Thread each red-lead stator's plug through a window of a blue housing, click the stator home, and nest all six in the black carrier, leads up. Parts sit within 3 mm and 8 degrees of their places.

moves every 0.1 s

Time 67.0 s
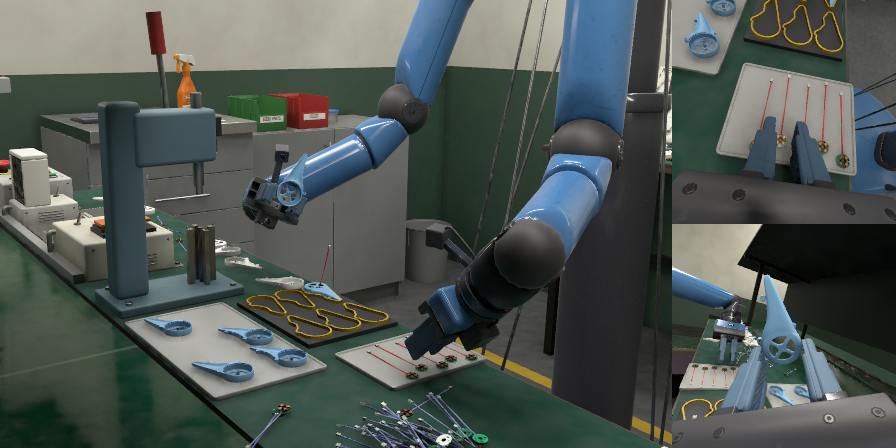C514 R478563542524477406411457488039e529535618 L524599483458571557581500558019e584540518

L498509503
L499506501
L500503500
L500501500
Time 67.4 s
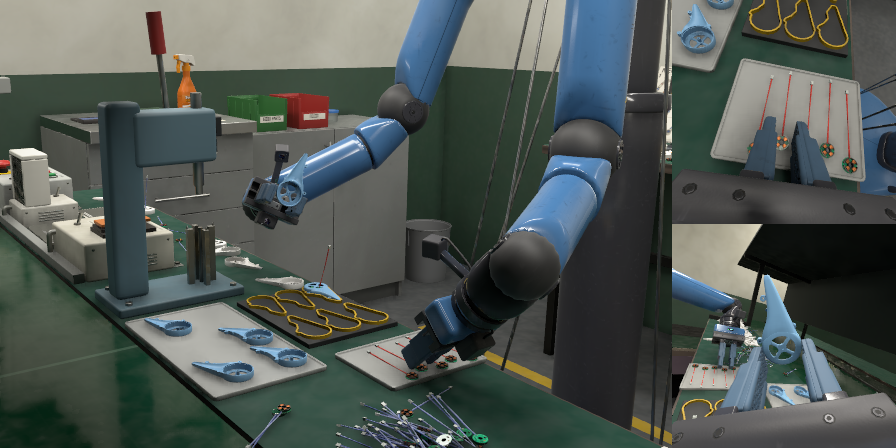C514 R478563542524477406411457488039e529535618 L524602483458571557581500558019e584540518

hold
L500500501500500499497
L501500500500500499496
L501500500500500500500
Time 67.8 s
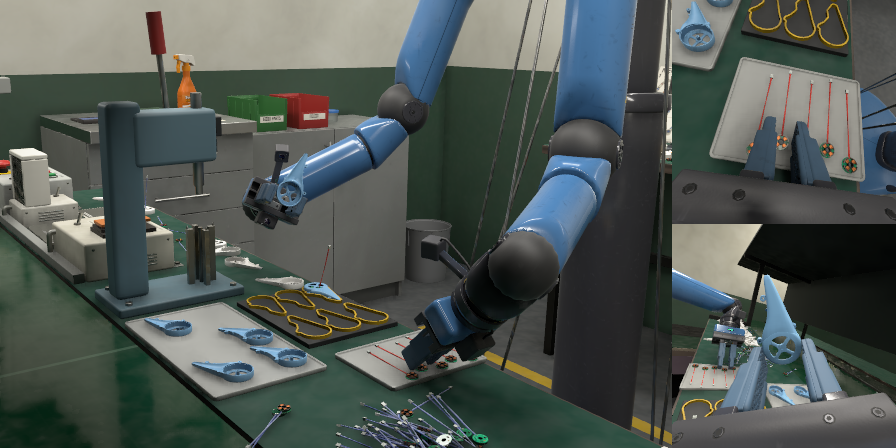C514 R478563542524477406411457488039e529535618 L524603483459571557581500558016e584540518

L500499500
L500499500500500500497
hold
L500500500
L500500500500500500496
L500500500500500500509
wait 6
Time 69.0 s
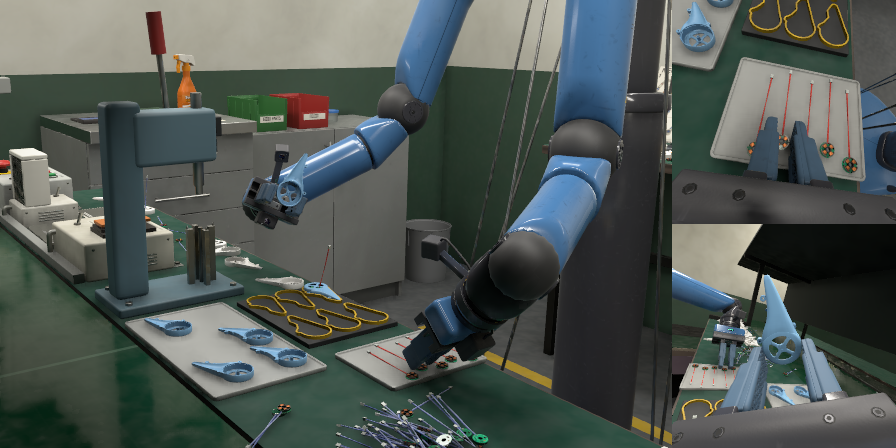C514 R478563542524477406411457488039e529535618 L524603483459571557581500558016e584540518

L500496501500500500490
L498491502499501501500
L493483506498502502500
L488475512496504503500
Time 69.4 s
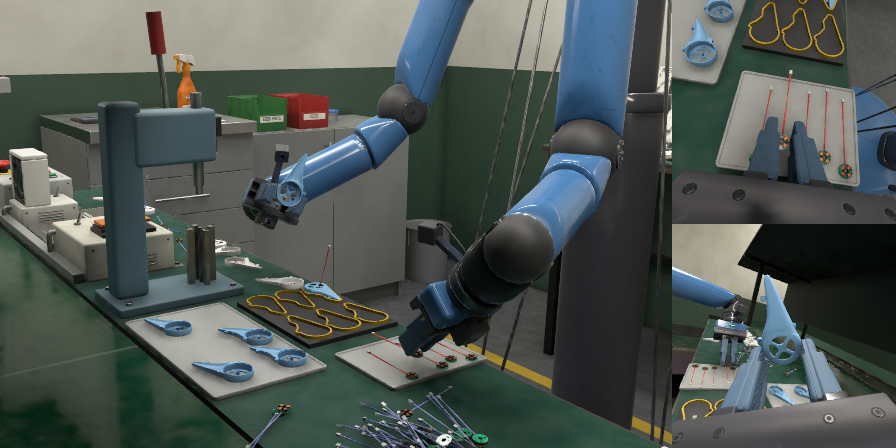C514 R478563542524477406411457488039e529535618 L521597485459572556582503557015e585540519

L482467517494507505500
L476463522492508507500
L473461524492509507500
L473461525492509507500
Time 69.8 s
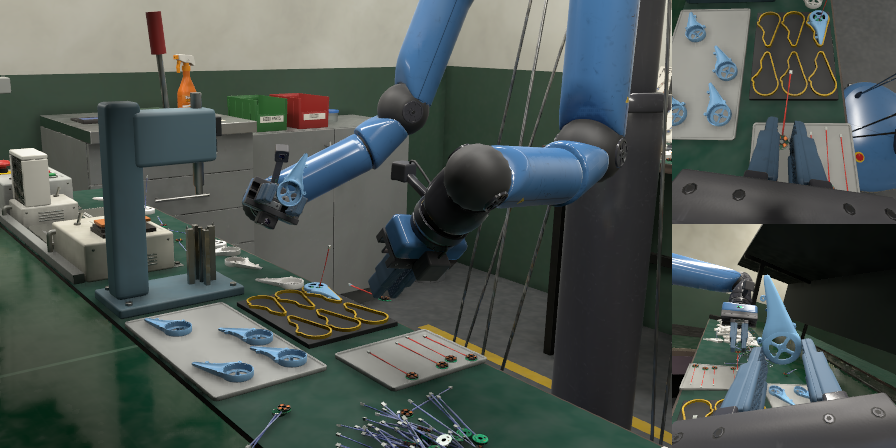C514 R478563542524477406411457488039e529535618 L511581495459575552588517544015e588540524

L473461524491509508500
L473461524491510508500
L473460524492510508500
L473461524492509507500
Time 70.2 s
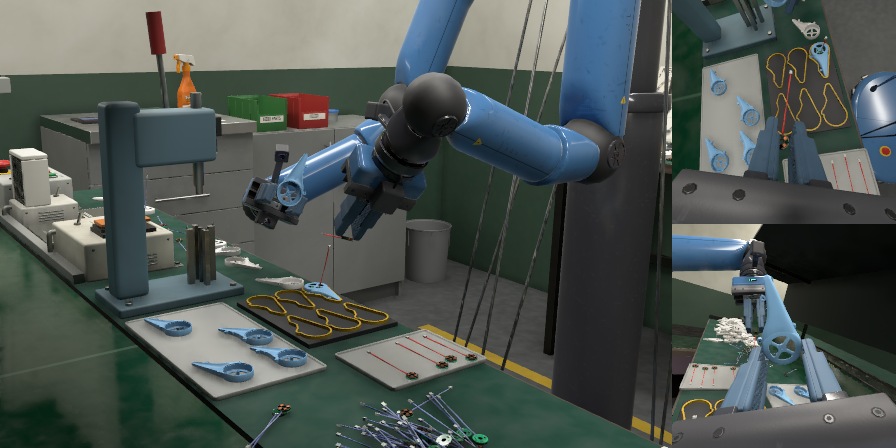C514 R478562542524477406411457488039e529535618 L499563506458577547590533528015e587540523

L473462525492509507500
L475466525492509507500
L479475524494506505500
L484485522497504503500
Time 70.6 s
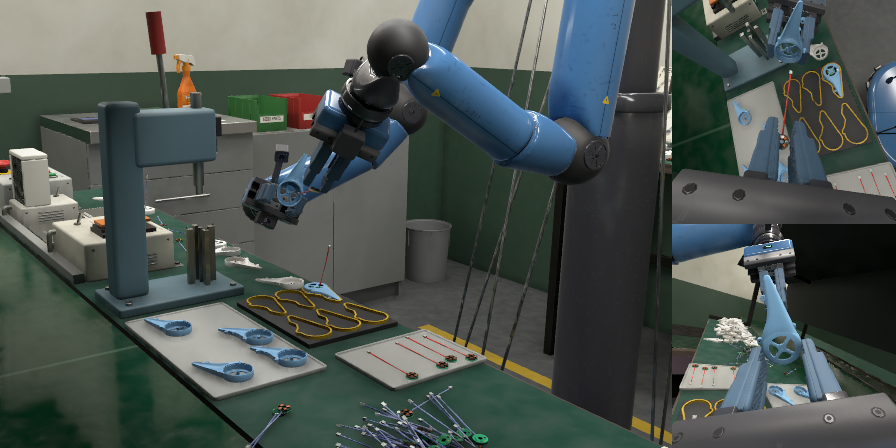C514 R478563542524477406411457488039e529535618 L489551517456579543590542514015e581540520

L491494516499502502500
L496499511
hold
L500500501
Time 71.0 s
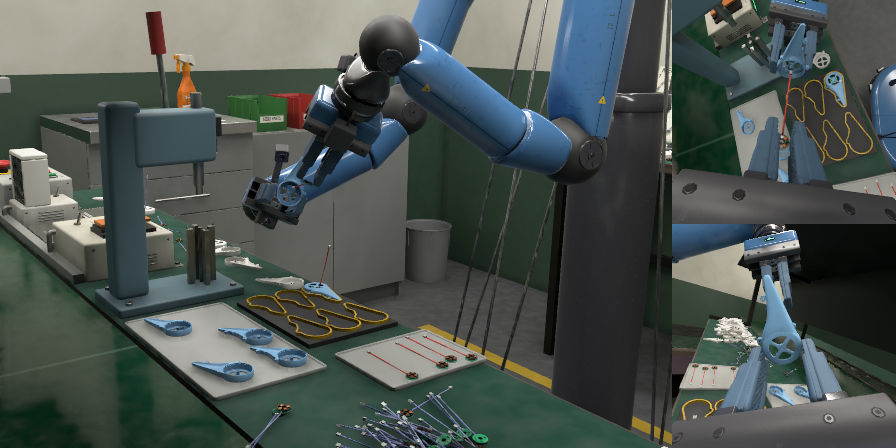C514 R478563542524477406411457488039e529535618 L487550521456578544589543512015e580540521

hold
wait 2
L500500502499500500500
L499501505
L498502509
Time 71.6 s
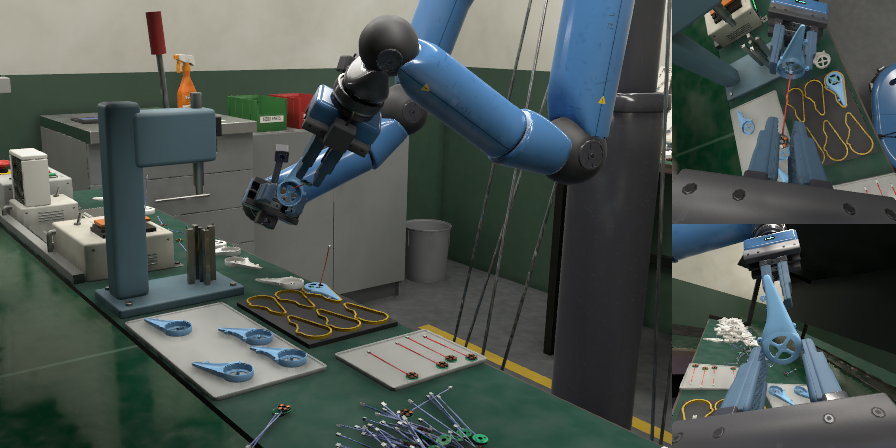C514 R478563542524477406411457488039e529535618 L487550522456579543589543512015e580540521

L497503512
L496504516
L495504521
R501499500499500499500 L495504524
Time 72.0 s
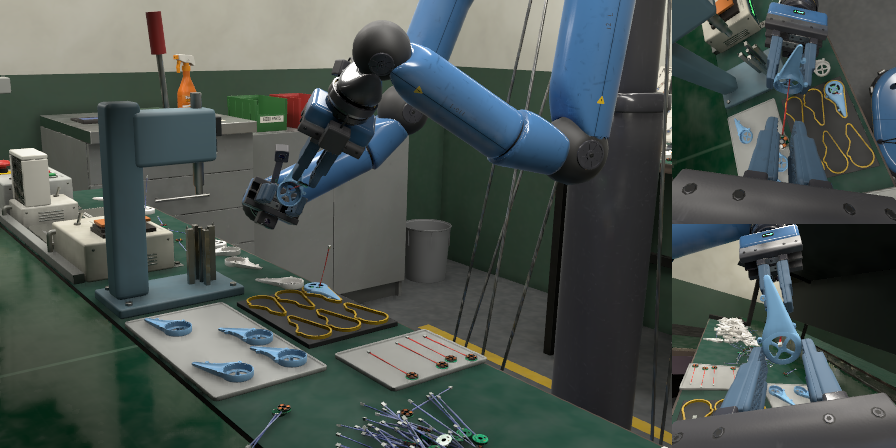C514 R478563542524477406411457488039e529535618 L485552529456579543589543512015e581540522

R501496501498499498500 L495502525502501499500
R503490503495497495500 L497494523506502496500
R505483505492496491500 L499484520510504494500
R506478506489494488500 L501477517515504492500
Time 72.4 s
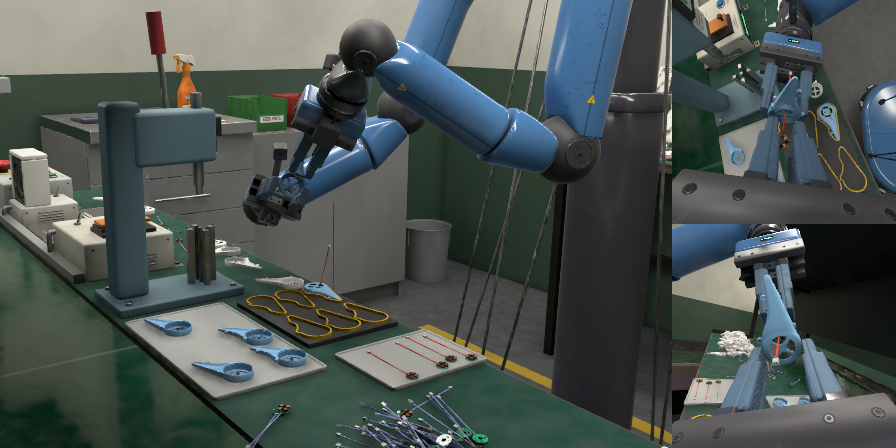C514 R479558543525468409408463487039e529535618 L484549539461577551592538513015e577539522

R508473508487492486500 L503472516518504490500
R508470509486491484500 L503469515519502490500
R509469509486490484500 L503469515520499491500
R510468509485489484500 L504470515521496492500
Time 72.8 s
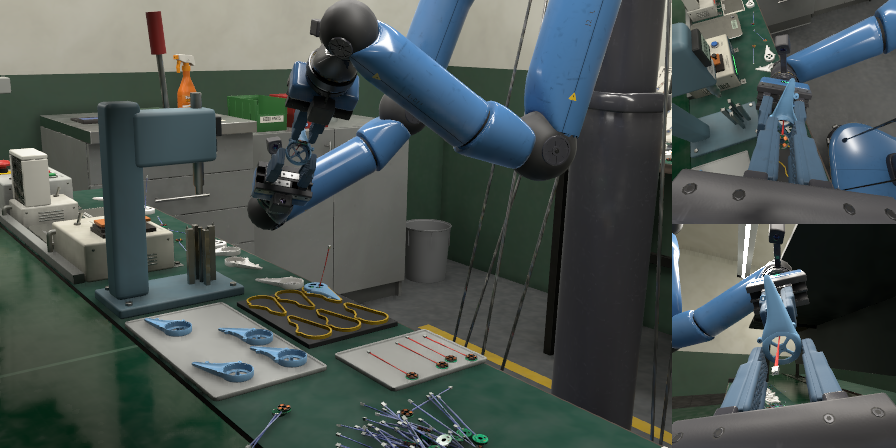C514 R483546546527445421404482480039e530535617 L485536546473564572596519519015e568538519

R510469510485489484500 L504472515520494494500
R508473508487490486500 L503477513518493496500
R506478506490491490500 L502483510514494497500
R504487504494494494500 L501491506509496498500
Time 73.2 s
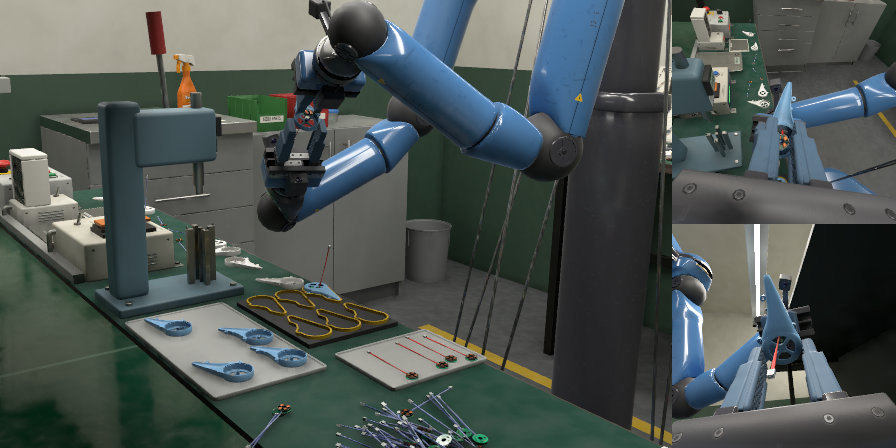C514 R486534550524426438406497467039e534536616 L486526552470545584595505531015e571538519

R502495502497498497500 L500497504
hold
hold
hold
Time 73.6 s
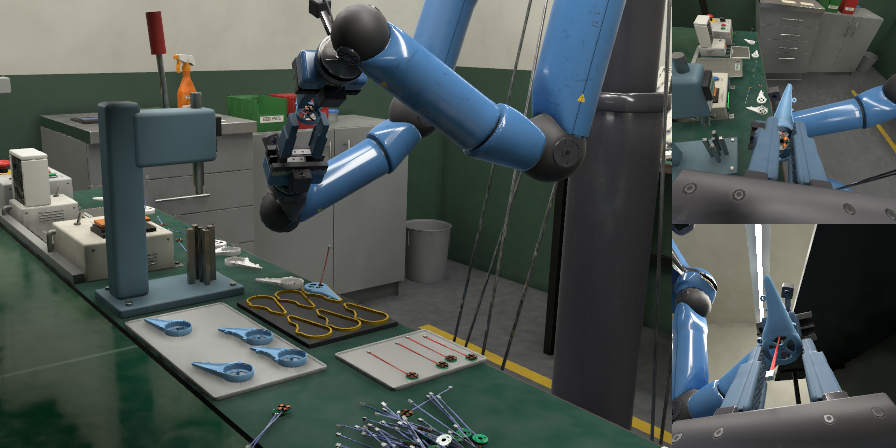C514 R486532551523423440406498465039e534536616 L486525553469543585594503533015e572539520

R500499500
hold
hold
L500500499
hold
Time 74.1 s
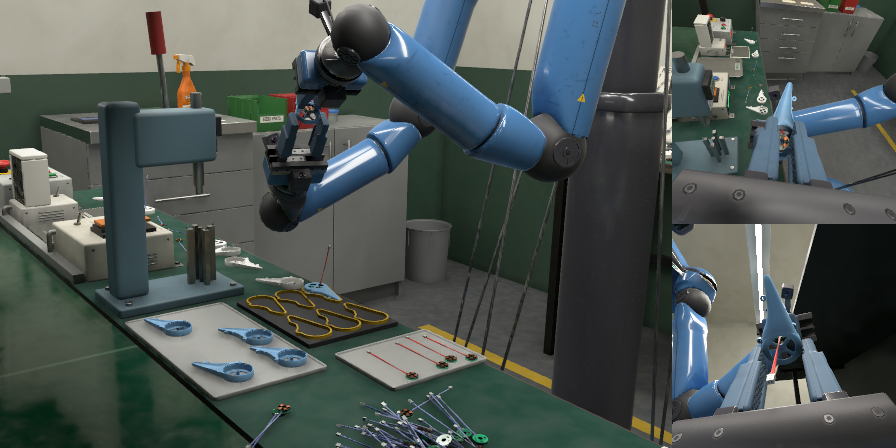C514 R486532550524424440406498465039e534536616 L486526552469543585594503533015e572539520

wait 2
L500501501
L500502502501500500500
L500502502
L500502501
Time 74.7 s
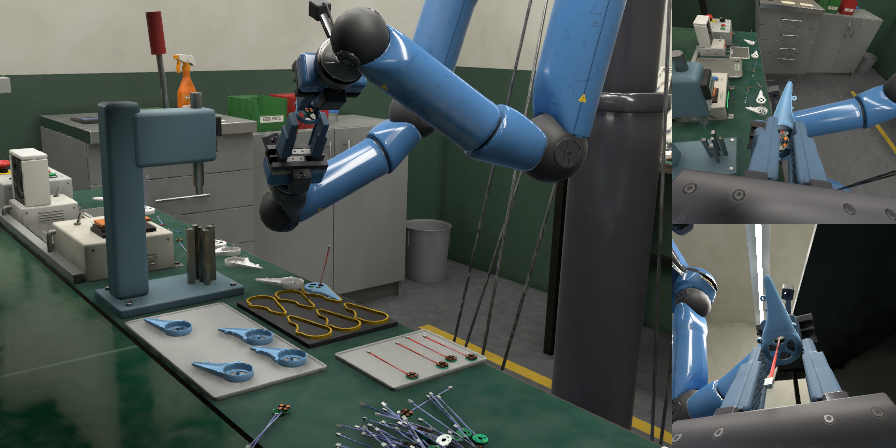C514 R486532550524424440406498465039e534536616 L486526553469542585594503533015e573539520

hold
L500501499
L500501499
L500502499
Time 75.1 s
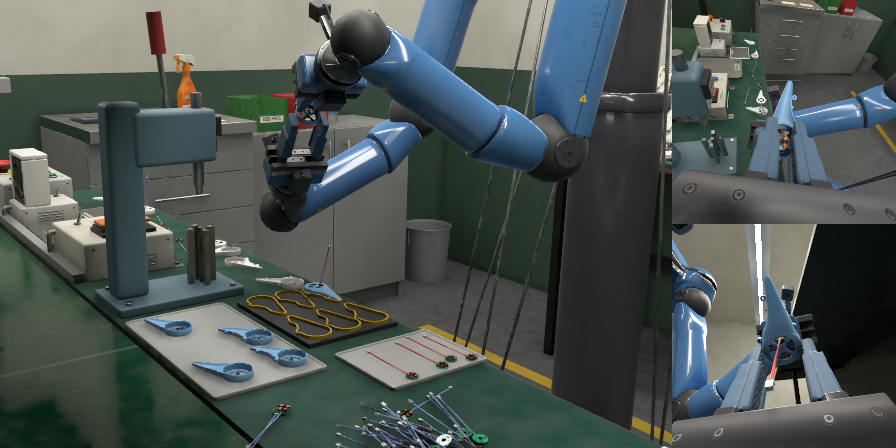C514 R486532550523424440406499465039e534536616 L486527553469542585594503533015e573539520

hold
hold
hold
L500500500
L500499500499500500510
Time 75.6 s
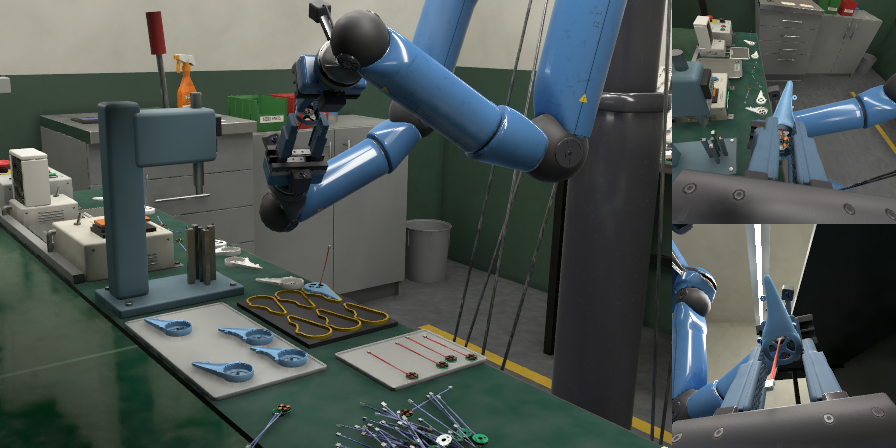C514 R486532550523424440406498465039e534536616 L486527553469542585594503533015e573539520

L500499499499500500505
hold
hold
hold
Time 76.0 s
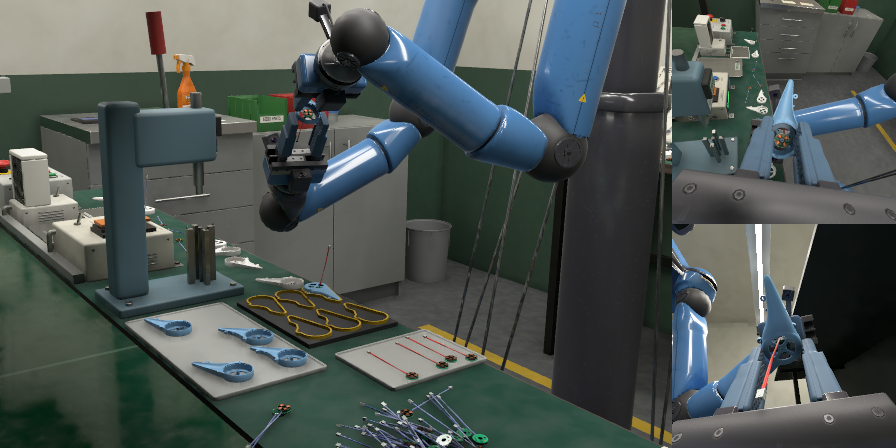C514 R486532551524424440406498465039e534536616 L486527553469542585594503533020e573539520

hold
hold
L501499500
L501498499
L501498499
